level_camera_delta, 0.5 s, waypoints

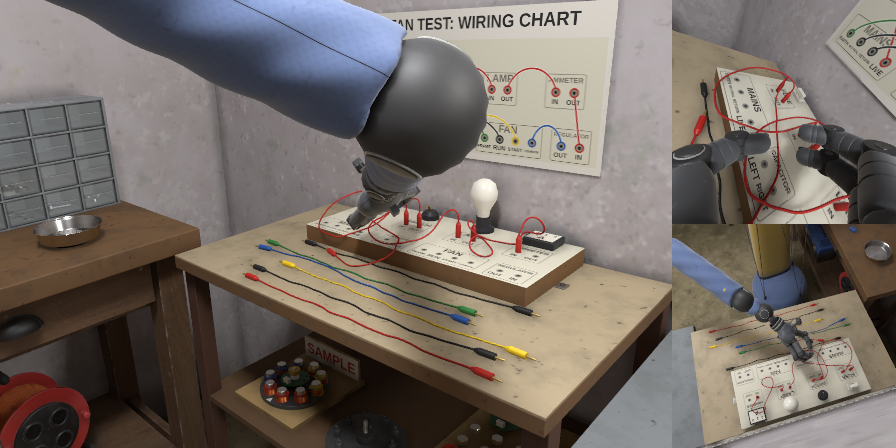R 84 384 1235, 5 49 87, 84 -49 23, 30, tips 0 -27 158, 15 26 160, -15 26 160. Base. Camera 496, -1 32 95, 100 4 0

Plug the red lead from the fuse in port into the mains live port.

R454512493464436462499t500500500i500500500m500500500 B500500500
